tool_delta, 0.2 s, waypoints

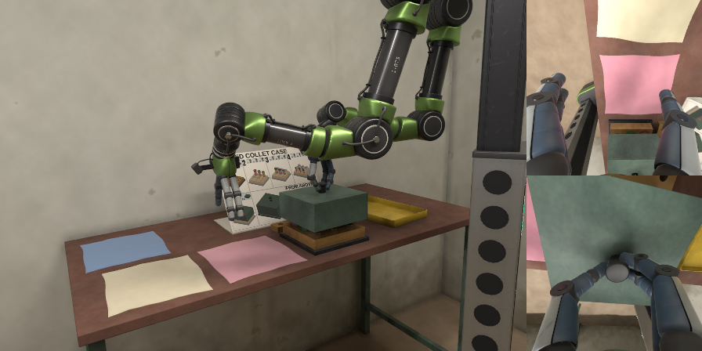R 176 293 1223, 5 100 3, 72 -6 69, 14, tips 0 -15 144, 12 16 146, -12 17 146. L -110 281 980, 0 100 0, -40 0 92, 126, tips 0 75 145, 12 -74 147, -12 -74 147. Base. Camera 474, -1 20 98, 100 4 0

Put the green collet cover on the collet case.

R501499512500500500486t500512495i500491497m500488496 L500500500 B500500500
